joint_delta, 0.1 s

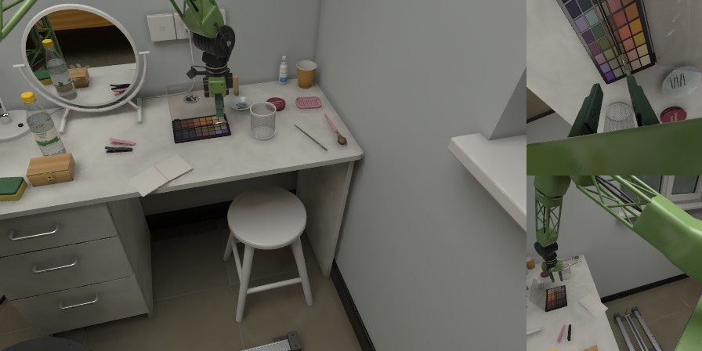R joints -11 56 96 0 28 -131, 899 160 76, 0 0 -100, 62 78 0, 40. Torso joints 721. Base. Camera 308 -703 772, 49 54 -68, 74 -67 0

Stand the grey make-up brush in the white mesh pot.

R527497469500534552500 B500500500
